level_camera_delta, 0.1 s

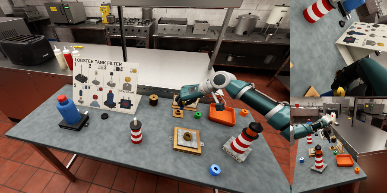R 199 453 482, 2 93 37, -100 -1 9, 10, tips 15 35 124, 23 61 125, 6 59 124, -10 40 59, -21 40 53. Base. Camera 1398, 0 64 77, 100 0 0

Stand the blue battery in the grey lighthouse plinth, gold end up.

R502488444499506501490t502514495i498491497m500495498r500500499l500501499 B500500500
